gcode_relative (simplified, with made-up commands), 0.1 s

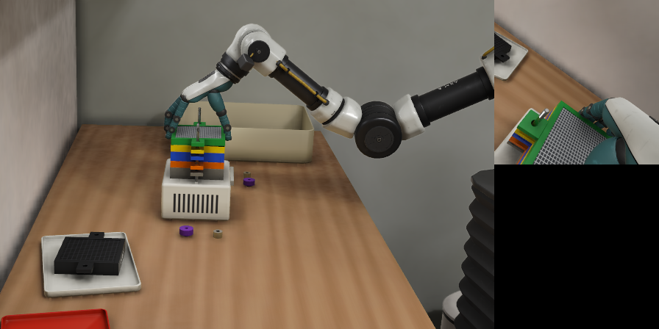R 657 -378 163, 2 4 -100, 98 -17 1, 96, tips 16 -14 121, 21 108 123, 4 105 125, -13 105 121, -28 98 106. Base. Camera 948 1258 623, -23 -93 -30, -97 22 5

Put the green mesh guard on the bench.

G91 G1 X0.5 Y-0.3 Z12.8 A0.0 B0.0 C0.0 S90.9
M100 (thumb) -1.3 -1.3 -0.8
M100 (middle) -0.1 -1.2 0.0
M100 (ring) 0.9 -1.2 0.8
